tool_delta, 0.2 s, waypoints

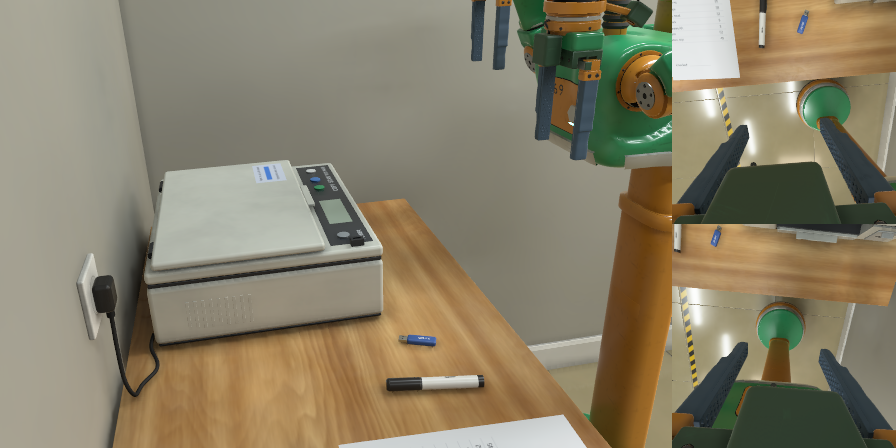R 248 183 1082, 0 100 0, -19 0 98, 80. L 280 241 790, 0 100 0, -20 0 98, 80. Camera 571, -2 40 91, 100 4 0

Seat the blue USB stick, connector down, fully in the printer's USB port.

L500500500
